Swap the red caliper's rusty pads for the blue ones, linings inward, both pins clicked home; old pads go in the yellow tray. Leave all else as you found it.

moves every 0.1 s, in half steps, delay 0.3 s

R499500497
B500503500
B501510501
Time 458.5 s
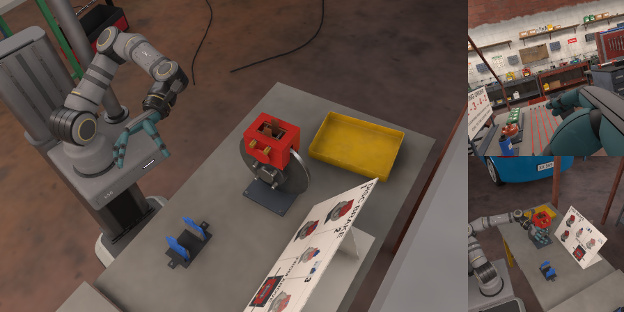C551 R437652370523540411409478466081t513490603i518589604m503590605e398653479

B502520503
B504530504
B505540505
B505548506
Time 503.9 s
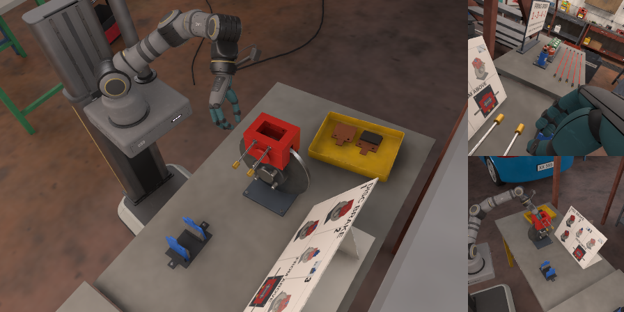C551 R479665400533591473435501424015t513526604i517553605m504553605e440653495

R399582426497496501500
R412600436e505500480
R429618448500498500500e508508482
R444632459e512514479
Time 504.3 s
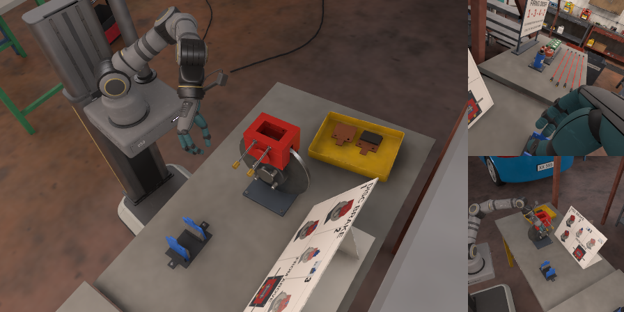C551 R461672386533591474438500422015t513526604i517553605m504553605e439650493

R455640469e512518479
R462644476e513520477
R470642480e513520471
R472634483e513520466
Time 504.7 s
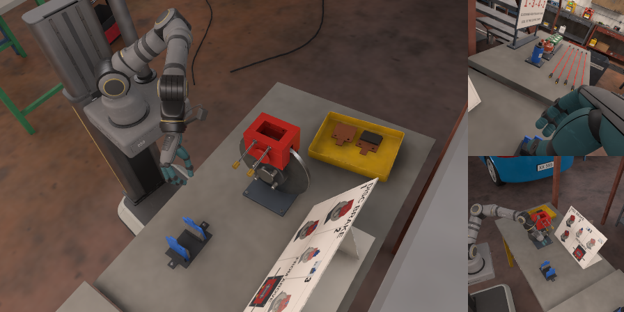C551 R451690378534591475439501421015t513526604i517553605m504553605e440651490

R478612486
R483584490
R490550493
hold
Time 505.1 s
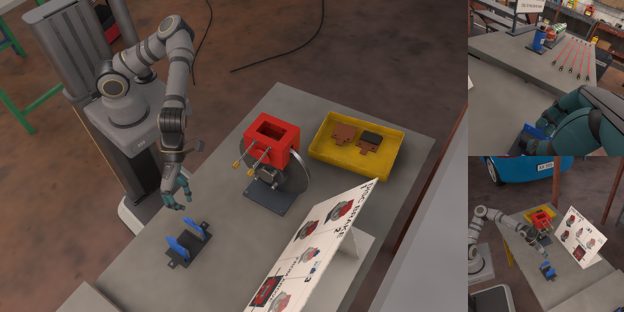C551 R446712375534591474439500421015t513526604i517553605m504553605e442654485

hold
hold
R498500499
hold
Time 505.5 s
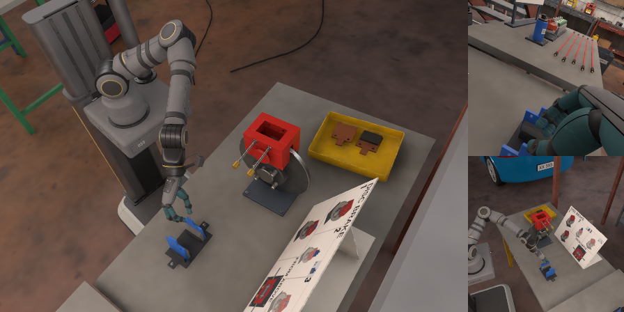C551 R444721374534591474439500421015t513526604i517553605m504553605e443655483

R500502500
R505512502
R511526505
R511534505
R507536503t500502500i500499500m500497500
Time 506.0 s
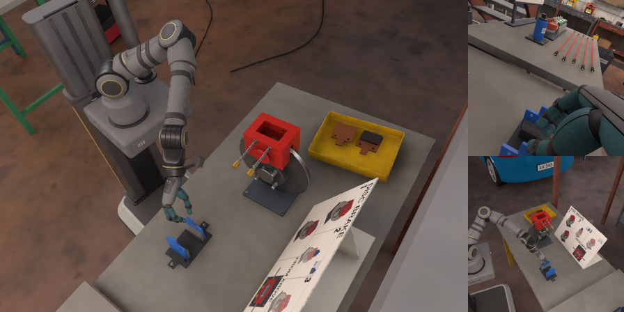C551 R444721374534591474439500421015t513526604i517553605m504553605e443655483

R502530501t500505500i500497500m500495500
R500520500m500495500
R498512499t500505500i500497500m500495500
Rt500504500i500497500m500495500
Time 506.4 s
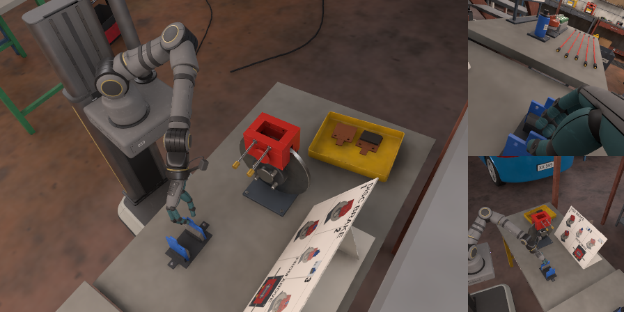C551 R446727375534591474439500421010t513528604i517552605m504550605e444657482

Rt500504500i500497501m500495500
Rt500499500i500496501m500500499
R501500498i500495500
Rt500502499i500494499m500499499
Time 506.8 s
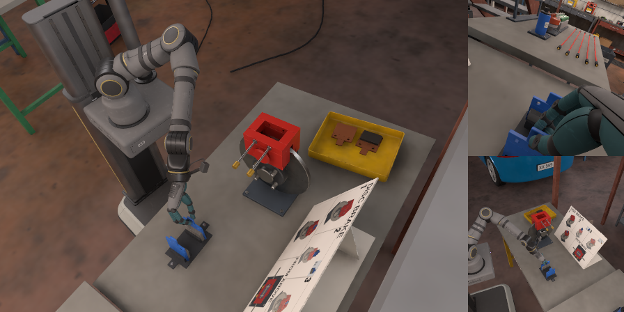C551 R446728375534591474439500421004t513531605i517549605m503546606e444658482

R501498498t500508498i500497498m500496499
R498486499t501513497i500495498m500494499
R498468499t501515495i500494497m500494498
R498440499i500493497
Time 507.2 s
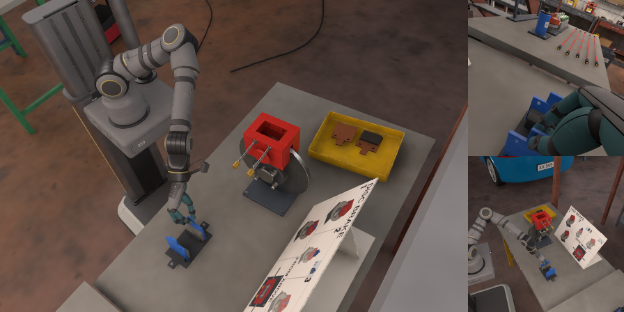C551 R446728375534591474439500421002t513531605i517545606m503546605e444658482

R500416500i499492497m501493497
R504392502
R508378506e490482531
R515368511
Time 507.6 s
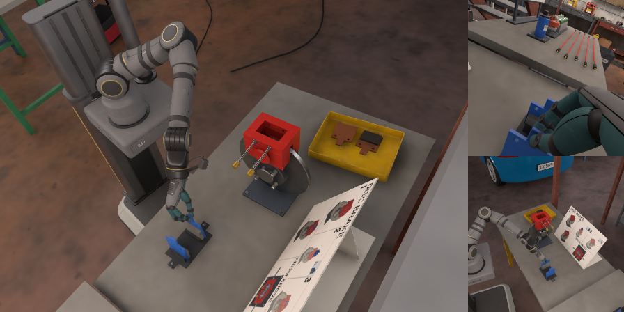C551 R446721375534591474439500421000t513533605i518545605m503546606e443656484

R521364516498500499500
R526362520
R530360522
R530360522499500497500
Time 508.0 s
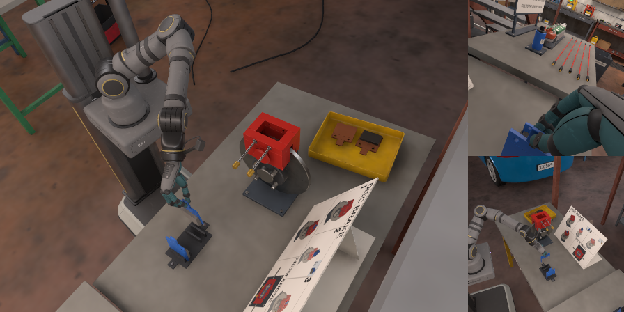C551 R449699377534590474439500421000t513533605i517546605m504545606e441652489

R531360523e486480507
R536362527499500497500e488482503
R544368533499500497500
R558380542500500496500
